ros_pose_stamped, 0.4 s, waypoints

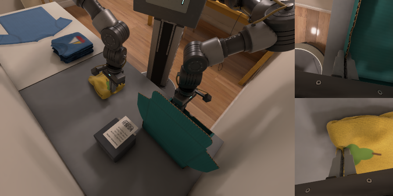R 531 -103 25, 15 -7 -99, -43 -91 0, 4. L 513 250 42, 8 16 -98, 91 -43 0, 3. Base. Camera 916 169 625, -56 -13 -82, -36 93 10
right_pose: {position: {x: 0.5308, y: -0.1026, z: 0.0254}, orientation: {x: 0.973, y: -0.217, z: 0.082, w: 0.019}}
right_gripper: {position: 0.0044}
left_pose: {position: {x: 0.5133, y: 0.2501, z: 0.0421}, orientation: {x: -0.841, y: -0.534, z: -0.076, w: 0.048}}
left_gripper: {position: 0.0028}
base: {forward: 0.0000, left: 0.0000, turn_left: 0.000}

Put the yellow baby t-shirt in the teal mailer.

right_pose: {position: {x: 0.5298, y: -0.1035, z: 0.0525}, orientation: {x: 0.972, y: -0.217, z: 0.083, w: 0.019}}
right_gripper: {position: 0.0012}
left_pose: {position: {x: 0.5136, y: 0.2495, z: 0.0427}, orientation: {x: -0.840, y: -0.536, z: -0.072, w: 0.048}}
left_gripper: {position: 0.0044}
